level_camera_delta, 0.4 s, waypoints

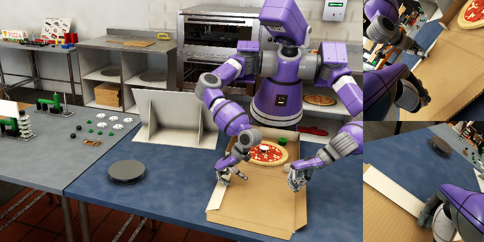R 187 741 1048, 17 98 -4, -94 18 31, 48, tips -18 -22 110, 20 39 115, 5 42 113, -10 41 65. L 422 685 951, -18 95 -24, 94 9 -34, 0, tips 13 -45 122, 22 -46 124, 6 -51 125, -10 -44 55. Base. Camera 1570, 0 41 91, 100 -1 0

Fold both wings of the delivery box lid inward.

R497513502501500500515t499498499i499516508m497515509r500500500 L565502500501503512500t502503499i504496502m499500501r500500500 B500500500
